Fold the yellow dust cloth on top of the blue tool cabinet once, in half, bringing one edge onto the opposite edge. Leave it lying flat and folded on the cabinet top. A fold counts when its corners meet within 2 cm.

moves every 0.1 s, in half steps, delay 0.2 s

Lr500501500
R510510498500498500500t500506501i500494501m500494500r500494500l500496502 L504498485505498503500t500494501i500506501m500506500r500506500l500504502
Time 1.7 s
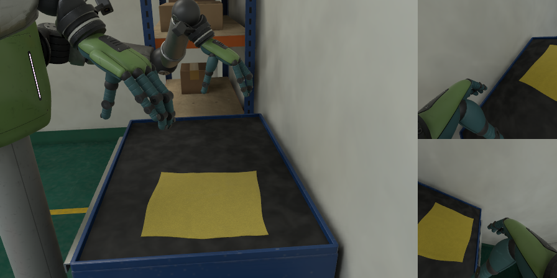C525 R470551385500600499596500471096t515488623i521606624m504606625r487607622l472604602e384528338 L509567474500600500404500528096t515512623i521394624m504394625r487393622l472396602e459561550

R523526494502494500500t500511501i500489501m500488500r500488500l500491504 L512496463509494507500t500489501i500511501m500512500r500512500l500509504
R539546489502490500500t500511501i500488501m500488500r500488500 L509504436514490508500t500488501i500512501m500512500r500512500
R550562485502486500500t500512500i500488500m500488500r500488500 L496518416514486510500t500487500i500512500m500512500r500512500
R552574485502486500500t500512500i500489500m500488500r500488500l501494503 L479534416510482508500t500488500i500511500m500512500r500512500l501506503
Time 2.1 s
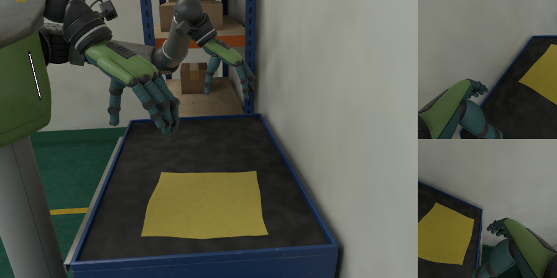C525 R474555384500600500597500474086t515496624i521597626m504598625r488598622l472598605e385529338 L511566469497600504403496525086t515504624i521403626m504402625r487402622l472402605e461560545

R551580487504486499500t500512500i500489500m500488500r500488500l501490503 L465552425503482504500t500488500i500511500m500512500r500512500l501510503
R547582490504484497500t500502500i500499500m500496500r500494500l500490502e511536506 L455564437496484499500t500499500i500501500m500503500r500506500l501510502
R543582489502484498500t500512500i500495500m500498500r500495500l500491501 L452568445491486495500t500487499i500505499m500502499r500504500l500509501
R535580490502486498500t500501500i500497500m500497500l500498500 L455566451488488492500t500499500i500503500m500503500r500502500l500502500
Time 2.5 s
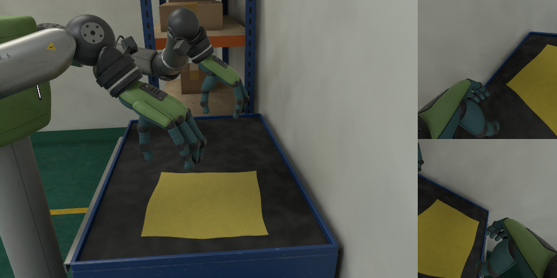C525 R485571382500600502599501485058t515510624i521583626m504583625r488583622l473588609e388537339 L505575452491599508401490512057t515489624i521417626m504417625r488417622l473412609e464560526

R529574493502490498500t500503500i500495500m500495500r500496500l500496500 L460558456488490490500t500497500i500505500m500505500r500504500l500504500
R521558494502492498500t500503500m500499500r500498500 L470548465488492490500t500500501i500503500m500505500l500503500e488532492
R513542496502494500500t501521497i500490499m500496499 L481534473490496492500t501486498i500507499m500502499
R508526499500496500500t500501500i500499500m500498500 L489522484t502471494i500514498m500505499
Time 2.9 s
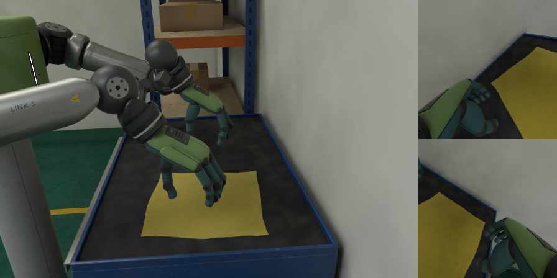C525 R491586380500600503600500494052t515514625i521580626m504580625r488580622l473583609e390545341 L497587442496600501400496505051t515486624i521420625m504420625r488420622l473417609e461571521

R502510500500498500500t500496500i500501500 L495508493498500498500t500502500i500499501m500500501
Li500495501
hold
hold
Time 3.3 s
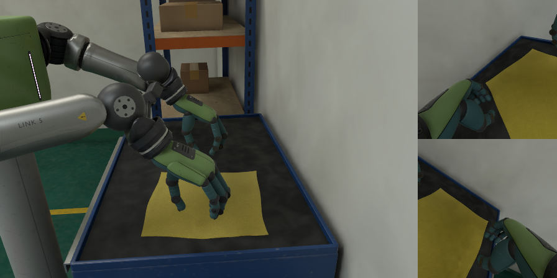C525 R493592379500600503600500498044t515518624i521577626m504578625r488579622l472580609e391548341 L494592438500600496400500503032t516472623i521427625m504423625r488422622l473420609e460574520

R509512503 L507512493i500499500
R517528503 L514526485
R519540505 L515538483
R517546503 L513542483
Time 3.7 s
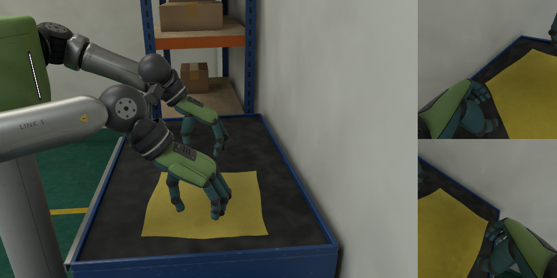C525 R494594380500600504600500498047t515516624i521578626m504578625r488579622l472580609e391549342 L495594437500600496400500503047t515484625i521423626m504422626r488422622l473420609e460574520

R513544502e508514509 L510540488
R506540501e503512506 L507536493
R502532500e500512502 L502530498
R500526500 L500524500
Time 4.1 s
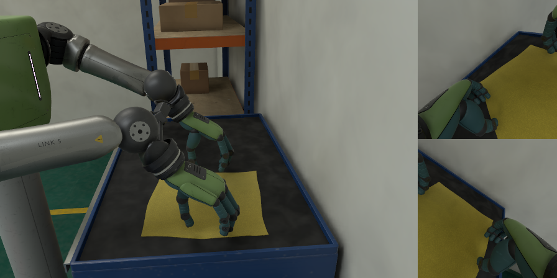C525 R497604380500600503600500498047t515516624i521578626m504578625r488579622l472580609e394552344 L498603434500600497400500503047t515484625i521422626m504422626r488422622l473420609e458577518

R500514500
L498512500
Rm500501501
hold
Rt500502500i500497500m500498501r500497500l500497500 Lt500497500i500503500m500502500r500503500l500503500
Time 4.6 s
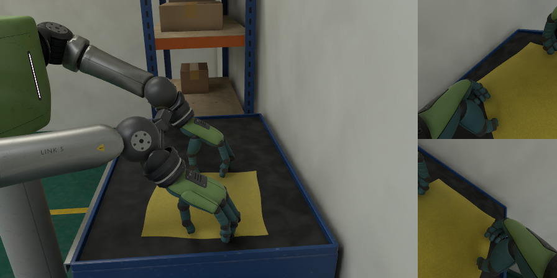C525 R498606380501600503600499498046t515516624i521578626m504577625r488579622l472580609e394554345 L498605434501600496400501503047t515484624i521422626m504422625r488422622l473420609e458579518

R498510500t500505500i500495500m500496501r500495500l500495500 L500510500t500495500i500505500m500505500r500505500l500505500
R498508500i500495500r500495500l500495500 L500508500i500505500r500505500l500505500
Ri500495500m500496500r500495500l500495500 Lt500495500i500505500m500504501r500505500l500505500
Rt500504500i500495500m500495500r500495500l500495500 Lt500495500i500505500m500504501r500505500l500505500
Rt500504500i500494500r500495500l500495500 Li500506500m500504500r500505500l500505500
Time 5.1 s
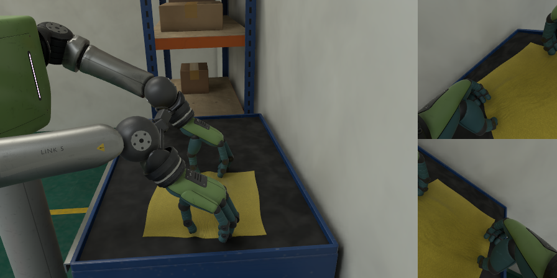C525 R498606380501600503600499498038t515520624i521573626m504573625r488574622l472575609e394554345 L498605434500600496400500503040t515482624i521427626m504427625r488427622l472425609e458579518

R500506498i500494500m500496500r500495500l500495500 Lt500495500i500506500m500505500r500505500l500505500
Rt500504500i500494500m500496501r500495500l500495500 Lt500495500i500506500m500505500r500505500l500505500
Rt500504500i500494500m500496501r500495500l500495500 Lt500495500i500506500r500505500l500505500
Rt500504500i500494500m500496501r500495500l500495500 L500508502t500494500i500506500m500504501r500505500l500505500
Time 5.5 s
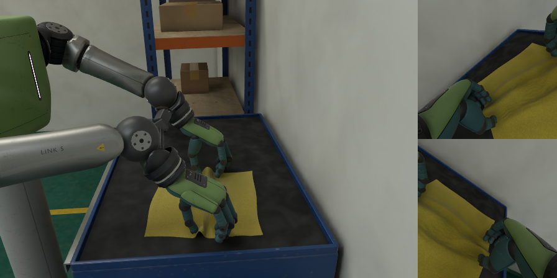C525 R498606380500600503600500498029t515523624i521566626m504568625r488567622l472569609e394554345 L498605434500600496400501503030t515478625i521434626m504432625r488433622l472431609e458579518

Rt500505500i500494500m500496500r500495500l500495500 Lt500494500i500506500m500504501r500505500l500505500
Rt500505500i500494500m500495500r500495500l500495500 Lt500494500i500506500m500505500r500505500l500505500
Rt500505500i500494500m500496500r500494500l500495500 Lt500494500i500506500m500505500r500505500l500505500
Rt500505500i500494499m500496500r500494500l500495500 Lt500494500i500507500m500505500r500505500l500505500
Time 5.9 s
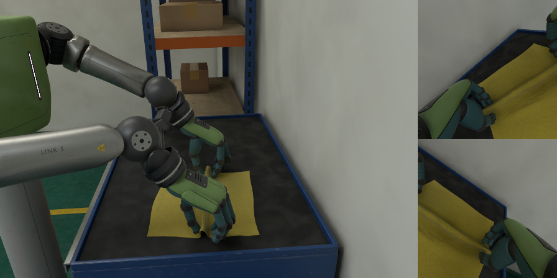C525 R498606380500600503600500498018t515527624i521559626m504562625r488561622l472562609e394554345 L498605434500600496400500503018t515472625i521442626m504438625r488439622l472437609e458579518

Rt500505500i500493499m500496500r500494500l500495500 L500508502t500493499i500507499m500505500r500505500l500505500
Rt499505500i500494499m500496500r500494500l500495500 Lt500493499i500507498m500505500r500505500l501506500
Rt499505500m500496501r500494500l501495500 Lt500494499m500505500r500506500l501506500
Rt499505500i500497499m500496500r500494500l501495500 Lt500495500m500504500r500506500l500506500
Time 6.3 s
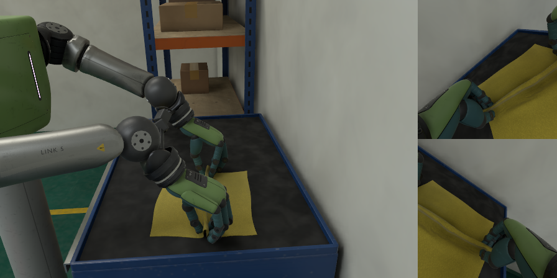C525 R498606380500600503600500498006t516533624i521551625m504556625r488554622l472556609e394554345 L498605434500600496400500503004t515466624i521450625m504445625r488446622l472444609e458579518

Rt500506500m500496500l500495500 Lt500495500m500504500r500505500
Rt500507499m500495500 Lt500496500m500504500
R500508500t500502499l500498500 Lt500498499m500502500
Rt500505499i499499500m500499500 Lt501492498
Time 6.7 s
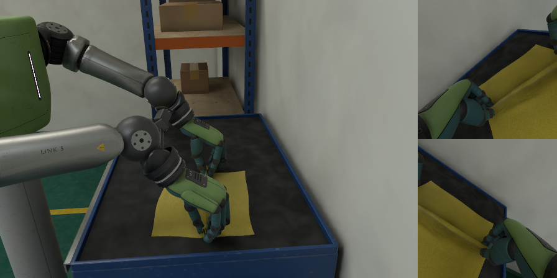C525 R498606380500600504600500498000t515536625i521550625m504552625r488547622l472550609e394554345 L498605434500600496400500503000t515463625i521450625m504450625r487452622l472450609e458579518

Rt500509497i499497499m500500499 Lt501488496i499505498m500501499
R498506500500500500500t501514496i499495498m500499499 L500506502
R500494500500500498500 L500492502
R502476500499500496500 L502474502501498496500
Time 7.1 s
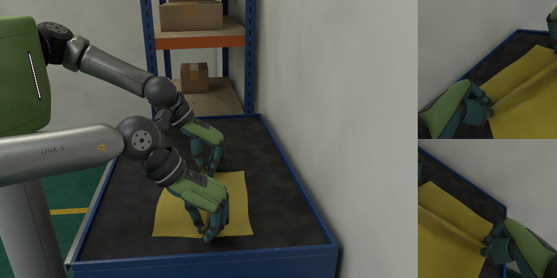C525 R498606380500600504600500498000t515537625i521551626m504550625r488547622l472549609e394554345 L498605434500600496400501503000t515463625i521450625m504450625r488453622l472451609e458579518

R506448499501500492500 L506450501500500490500
R508432499500500488500 L510432500500500488500e516466497
R512424498499500484500 L514426500500500486500e518462497
R516426499499500484500 L516424499499500484500e515464495
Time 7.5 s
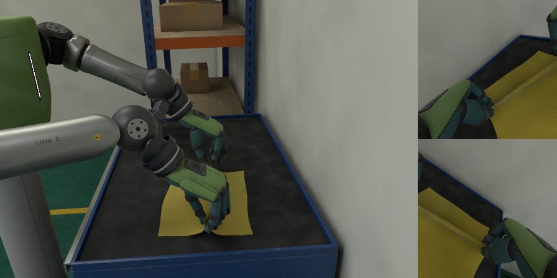C525 R499599380505600504600495498000t515539625i521552626m504551625r488547622l472549609e394552344 L499598434505600496400505503000t515462625i521450625m504450625r488453622l472451609e459577518

R516430499500500486500 L516432501499500484500e511468496
R514444500500500488500 L516442501500500488500
R510462498 L510462500
R506476499 L506476499
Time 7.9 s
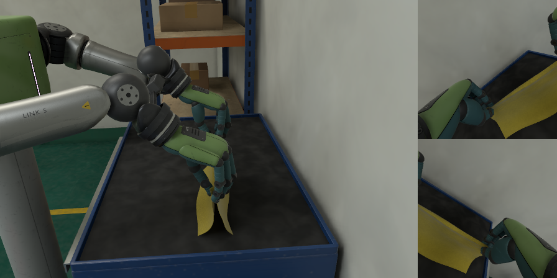C525 R502585380515599503599485498000t515539625i521552626m504551625r488547622l472549609e393548343 L502584434515599496401515502000t515462625i521450625m504450625r488453622l472451609e462569517

R504488499 L504490499
R502496500 L502496500
hold
hold
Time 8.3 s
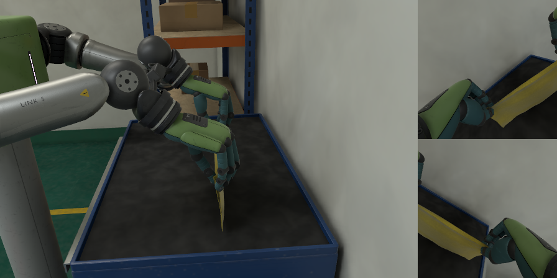C525 R504579380518598503598483498000t515539625i521552626m504551625r488547622l472549609e393546343 L504578434517598496402517502000t515462625i521450625m504450625r488453622l472451609e463566516

R488506502500500498500 L488506500500500498500
R474514500499500496500 L474514500499500496500
R455526500501500494500e457510473 L456524502499500492500
R443536502501500492500 L444534504500500490500
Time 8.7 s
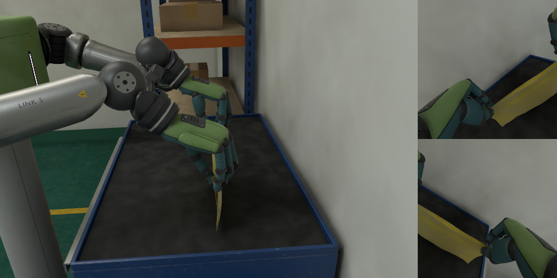C525 R502580380519598503598481498000t515539625i521552626m504551625r488547622l472549609e393546342 L503579434518598496402518502000t515462625i521450625m504450625r488453622l472451609e463566516

R435546501500500490500 L436546503500500490500
R433554501500500488500 L433554501500500488500e487534506
R437554501500500488500 L438554503500500490500e487532506
R443556502500500490500 L443556502501500492500e484534503
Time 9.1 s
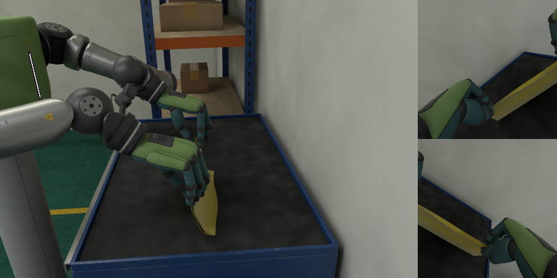C525 R490588380526597503597475498000t515539625i521552626m504551625r488547622l472549609e381550336 L490587434526597496403526502000t515462625i521450625m504450625r488453622l472451609e460573518

R452554502501500492500 L452554502501500492500e484532501
R462550501501500492500 L460548501501500492500e486528500
R474536500 L472536501
R482526501 L482526501
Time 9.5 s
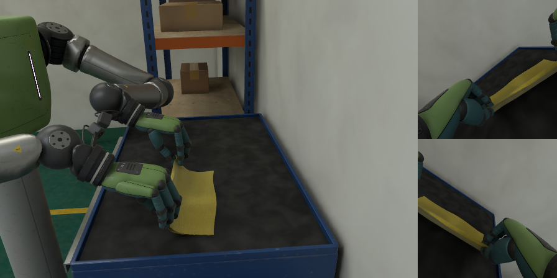C525 R479599381533594503594467498000t515539625i521552626m504551625r488547622l472549609e368557332 L479598434533594496406533502000t515462625i521450625m504450625r488453622l472451609e457580519

R492512501 L492514501
R498504498
hold
hold
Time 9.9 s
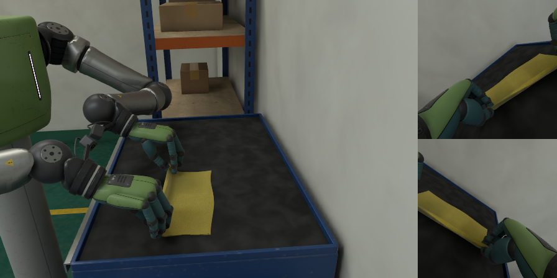C525 R475604381535594503594465498000t515539625i521552626m504551625r488547622l472549609e364560332 L476603434534594496406534502000t515462625i521450625m504450625r488453622l472451609e455583519

R500500500
hold
Rt500505499i500498500m500503501r499505501l498505501 Lt501495499i500501500m500497501r499495501l499496501
R500498500t499483503i501520503m499524504r498523505l494521503 L500498500t500517503i501478504m499475505r498476505l495479503
Rt499458501i500539502m499542503r496550502l497544498 Lt500542501i500454501m500458503r497456504l497456498
Rt500450497i500549497m500548498r499547499l502547492 Lt500549498i500451498m500452499r499453499l501455493
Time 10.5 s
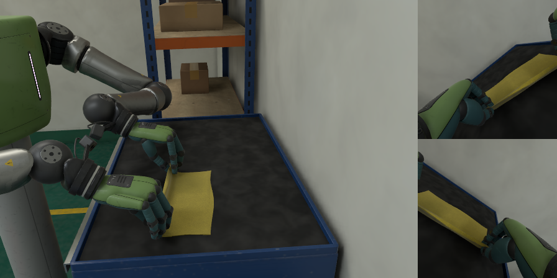C525 R475604381534594503594466498000t515539625i521553626m504553626r487550623l471552610e364560332 L476603434534594496406534502000t515462625i521448626m504448626r487450623l471448610e455583519

Rt501460495i499535495r502531496l504531491 Lt501538495r502469496l504469491
Rt500467492m501516496r503515496l503513494 L498508500500500500500t500532492i500482495m500483496r503486497l503486494
Rt501474492r502508498l502505497 Lt500526492r502491497l502494497
Rt500478492 Lt500522492
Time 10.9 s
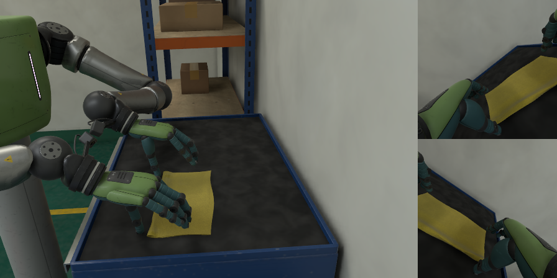C525 R476602381535594503594465498088t515499626i521602626m504603626r486601623l471601604e364559331 L476601434534594496406534502088t515501626i521399626m504397627r486400624l470400605e456583519

Rt500483493m500501500
Rl500501500
Rt500493497 Lt500505497
Rt499497499 Lt499502499
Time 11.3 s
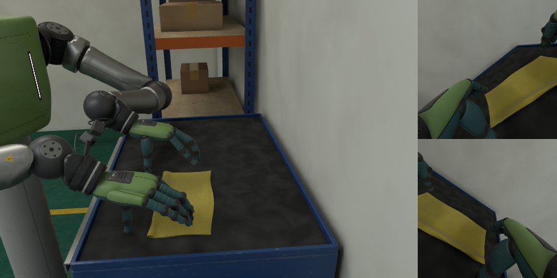C525 R476602381534594503594466498096t516479620i521606624m504606625r487607622l472604602e365559331 L476602434533594495406534502096t516521620i521398625m504394625r487393621l472396602e455583519

Rt499500500 Lt499499500
R498510498t499501500 L496506499t499498501
R498506498t499502501 L496502499t499496501
R494500499t499504502 L494496499t499495502
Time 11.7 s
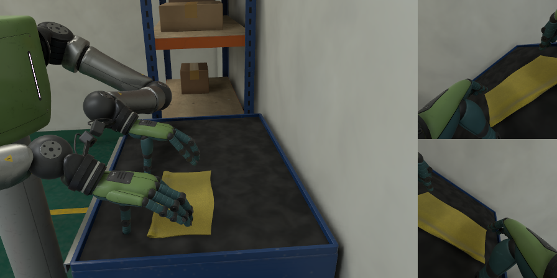C525 R475602381533594503594467498096t516479620i521606624m504606625r487607622l472604602e365559331 L476602434533594495406533502096t515521619i521398625m504394625r487393621l472396602e455583519

R490488500t499506502 L492486499t500494502
R486470500t499506502 L486468500t500495502
R486456502t500505502 L484456501t500496501
R488456502498500500500 L487456498500502500500t500498501e522456488
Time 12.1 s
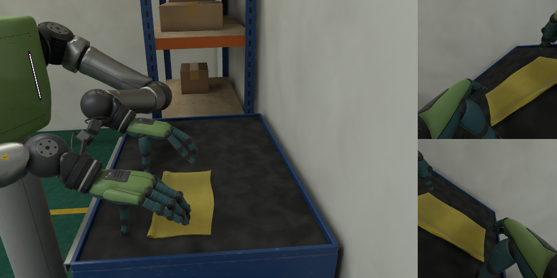C525 R474601381534594503594466497096t515483621i521606624m504606625r487607622l472604602e363559331 L474600434534594496406534502096t515515622i521398625m504394625r487393621l472396602e456583518

R490460500498500502500 L491460497500502502500e548394494
R490460500 L492460503501498504500e546384496
R490452500501500504500 L490452504501498504500e531398493
R488442500 L488442502501500504500e523404492
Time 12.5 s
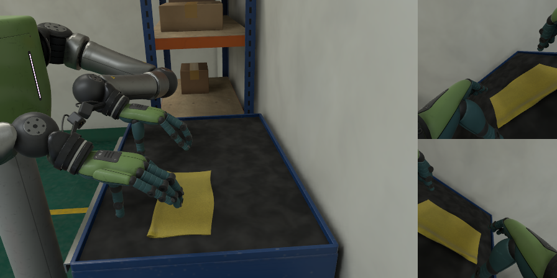C525 R471591381534594502594467498096t515487623i521606624m504606625r487607622l472604602e362555330 L472590434534594495406534503096t515513623i521398625m504394625r487393621l472396602e461571516

R490444502501498504500 L490444500501500504500e515414493
R492458501 L492456499e507438495
R496478501 L496478501e504468497
L500490500
